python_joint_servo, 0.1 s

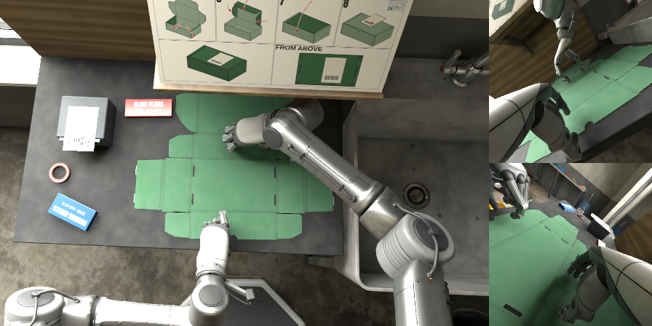R joints 48 24 -57 70 81 -57 -52, 644 -44 25, 0 -1 -100, 0 100 -1, 63, tips 12 11 134, 25 90 135, 6 91 135, -11 92 131. L joints 25 27 -91 109 -27 -88 100, 420 25 21, 23 0 -97, -97 0 -23, 22, tips 15 -24 122, 17 -77 123, 6 -47 80, -11 -43 72. Torso joints 863. Base. Camera 381 -25 1079, 20 0 -98, 1 -100 1
right.servo_j([0.830, 0.425, -1.000, 1.224, 1.422, -0.988, -0.912])
right.gripper.move(0.063)
right.move_thumb(0.012, 0.011, 0.134)
right.move_index(0.025, 0.090, 0.135)
right.move_middle(0.006, 0.091, 0.135)
right.move_ring(-0.011, 0.092, 0.131)
left.servo_j([0.435, 0.469, -1.594, 1.895, -0.465, -1.531, 1.751])
left.gripper.move(0.022)
left.move_thumb(0.015, -0.024, 0.122)
left.move_index(0.017, -0.077, 0.123)
left.move_middle(0.006, -0.047, 0.080)
left.move_ring(-0.011, -0.043, 0.072)
torso.move(0.863)
base.move(0.000, 0.000, 0.000)

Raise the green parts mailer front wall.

right.servo_j([0.833, 0.400, -0.999, 1.169, 1.435, -0.984, -0.959])
right.move_index(0.025, 0.091, 0.135)
left.servo_j([0.435, 0.468, -1.594, 1.891, -0.464, -1.527, 1.753])
left.move_thumb(0.015, -0.023, 0.122)
left.move_index(0.017, -0.078, 0.123)
